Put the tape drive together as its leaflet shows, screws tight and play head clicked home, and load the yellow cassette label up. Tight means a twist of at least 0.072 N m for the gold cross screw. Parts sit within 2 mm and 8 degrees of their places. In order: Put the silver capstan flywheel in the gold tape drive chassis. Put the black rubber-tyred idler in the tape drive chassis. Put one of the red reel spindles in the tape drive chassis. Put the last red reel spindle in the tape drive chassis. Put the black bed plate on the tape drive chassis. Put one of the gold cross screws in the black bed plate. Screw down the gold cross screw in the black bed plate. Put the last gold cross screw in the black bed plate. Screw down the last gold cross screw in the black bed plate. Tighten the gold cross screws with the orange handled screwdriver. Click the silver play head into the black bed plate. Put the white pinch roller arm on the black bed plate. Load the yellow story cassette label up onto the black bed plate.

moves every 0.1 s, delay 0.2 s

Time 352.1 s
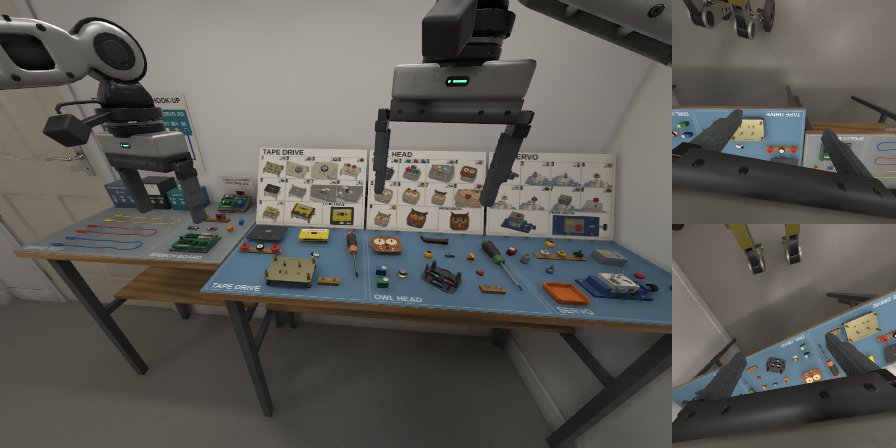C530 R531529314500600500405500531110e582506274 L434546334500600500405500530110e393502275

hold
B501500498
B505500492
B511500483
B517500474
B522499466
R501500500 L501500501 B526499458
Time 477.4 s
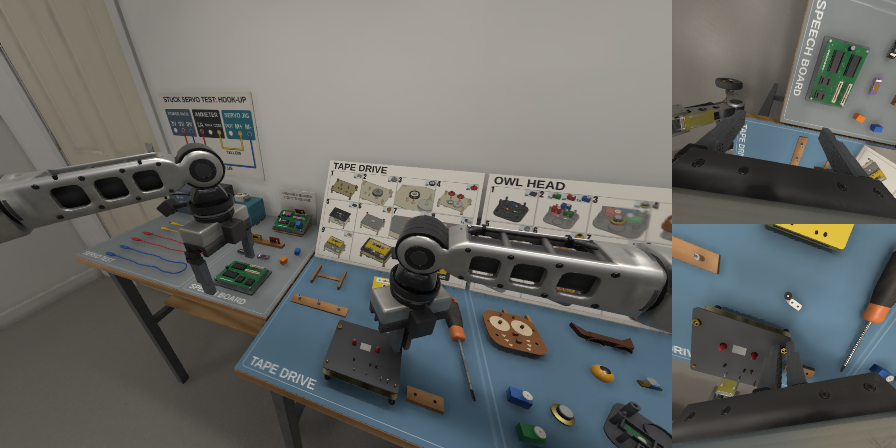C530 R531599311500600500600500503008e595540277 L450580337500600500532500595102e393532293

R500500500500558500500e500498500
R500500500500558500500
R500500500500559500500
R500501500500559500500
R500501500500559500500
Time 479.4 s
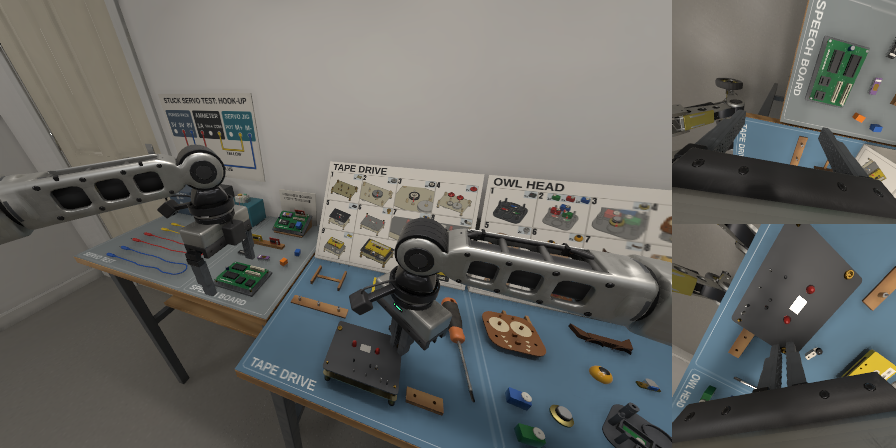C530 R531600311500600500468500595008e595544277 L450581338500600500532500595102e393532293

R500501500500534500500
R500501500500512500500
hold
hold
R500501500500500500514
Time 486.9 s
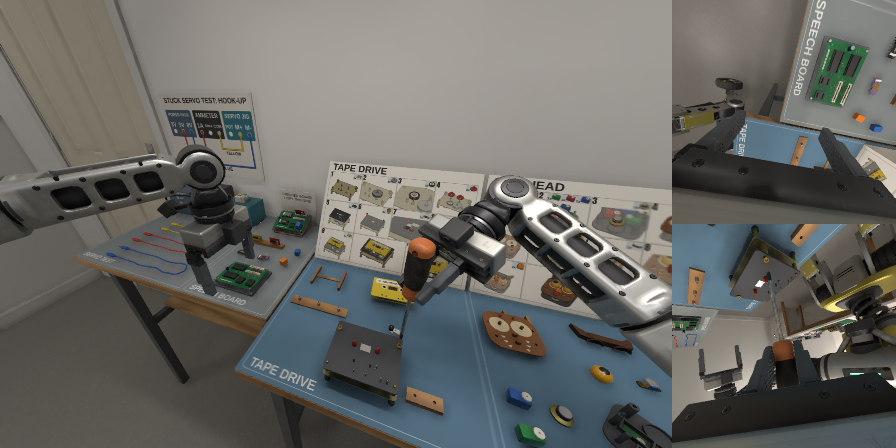C530 R530566310425550458549500413027e597562271 L450581337500600500532500595102e393532293

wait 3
R500506499500501500500
R500512499
R500512500500501500500
R500508500
R500507500
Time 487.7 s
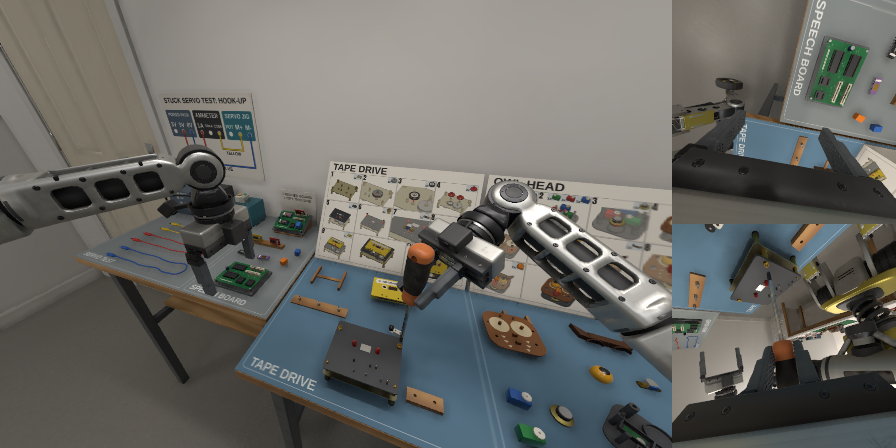C530 R530569310424551458548500412027e598564270 L450581337500600500532500595102e393532293

R500506500
hold
R499504500500501500500
R499504500500504500500
R499504500500508500500
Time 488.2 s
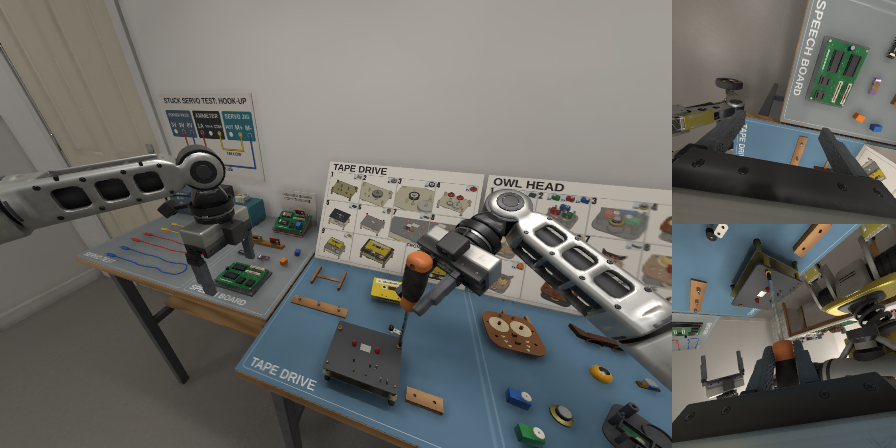C530 R530571310424550459547500412027e598565269 L450581338500600500532500595102e393532293

R500504501500513500500
R500504501500516500500
R499504501500517499500
R499504501499518499500
R500504502499517500500e516503481
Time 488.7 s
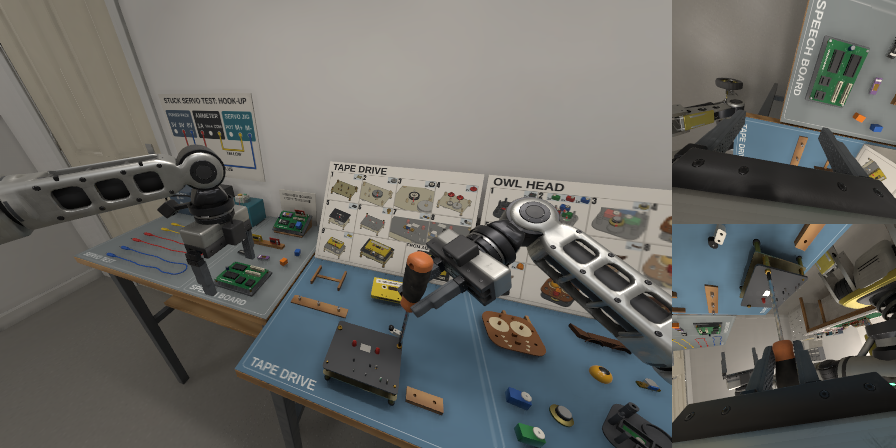C530 R530571311416550478526501403027e605569262 L450581338500600500532500595102e393532293

R500504501499514500500
R500504501499510499500
R500504501499507499500
hold
hold
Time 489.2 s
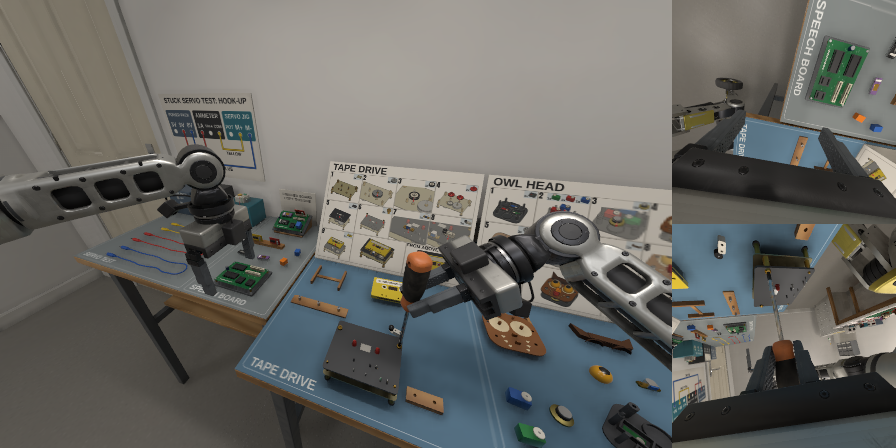C530 R530571311413550496505500400027e610570255 L450581338500600500532500595102e393532293

R500504500500497499500
R500504500500493499500
R500504500499494499500
hold
R500504500500499499500
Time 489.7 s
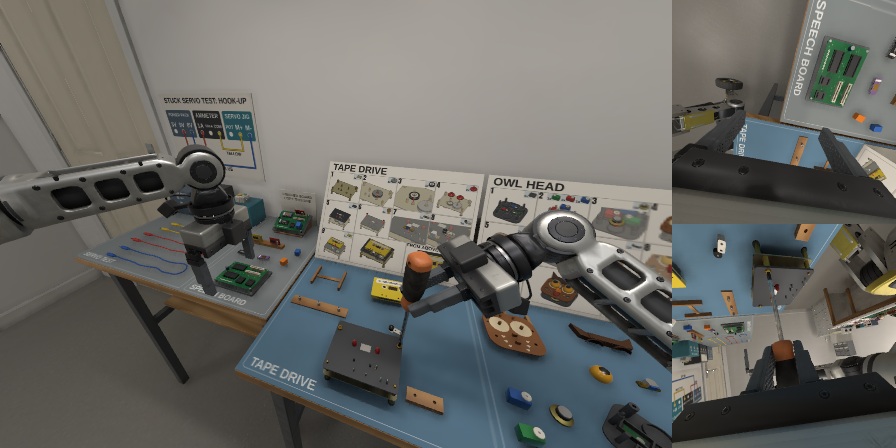C530 R530571311414550491511500401027e609570257 L450581338500600500532500595102e393532293

hold
hold
R496494501500501499500
R490485503500502499500
R473483509500504500500
